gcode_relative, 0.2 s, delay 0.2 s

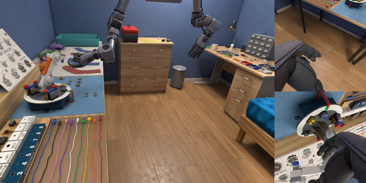R 274 -645 239, -46 -89 9, 71 -42 -56, 56, tips 15 11 124, 24 83 126, 5 82 125, -11 40 66, -27 37 59. L 180 211 268, -53 -26 -81, -77 55 32, 96, tips 15 12 123, 26 -105 124, 5 -106 125, -16 -106 122, -40 -102 103. Base. Camera 1362 -468 568, -86 20 -46, 20 98 5

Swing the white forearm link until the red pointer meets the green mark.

T1 G91 G1 X10.1 Y16.7 Z0.0 A0.0 B0.0 C0.0 S55.8
